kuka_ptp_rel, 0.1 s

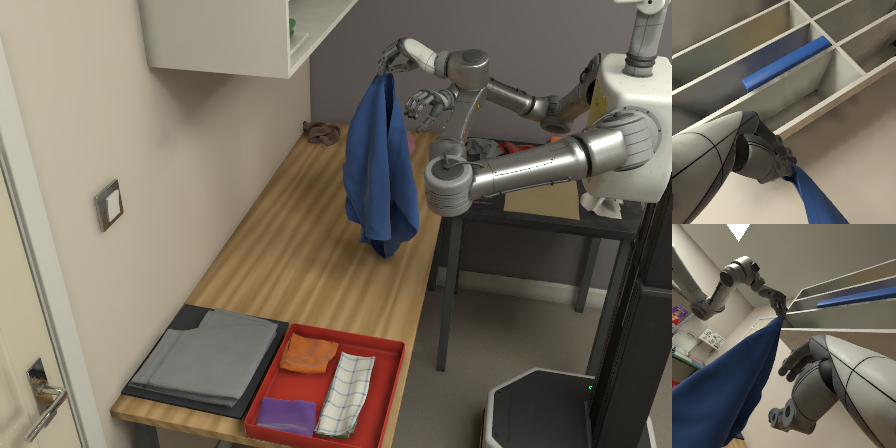R joints 9 49 2 112 127 -43 -61, 589 -248 375, 42 75 -51, 25 45 86, 49, tips 13 18 134, 25 83 135, 6 83 135, -12 83 131. L joints 69 38 -54 128 0 -87 75, 649 7 619, 76 -20 -62, -61 11 -78, 0, tips 18 -46 135, 27 -56 136, 8 -53 134, -11 -51 132. Torso joints 858. Base. Camera 378 1663 1195, 20 -83 -53, -97 -24 0

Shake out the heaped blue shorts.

R: PTP_REL {A1 -0.36, A2 -0.07, A3 -0.19, A4 0.52, A5 -0.37, A6 1.00, A7 0.32}
R: GRIP(49.0)
L: PTP_REL {A1 0.70, A2 -1.12, A3 -0.10, A4 -0.77, A5 -0.04, A6 -2.59, A7 0.34}
